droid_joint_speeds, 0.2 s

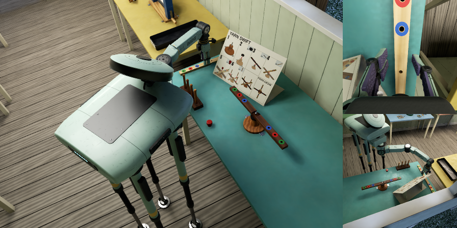R joints -49 100 91 57 81 94 21, 846 226 52, 0 0 -100, 49 87 0, 52. Torso joints 589. Base. Camera -397 -701 1317, 44 49 -75, 62 -77 -14

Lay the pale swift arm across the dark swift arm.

[0.09, -0.08, 0.05, -0.13, 0.05, -0.06, 0.07, 0.57, 0.000, 0.000, 0.000, 0.00]
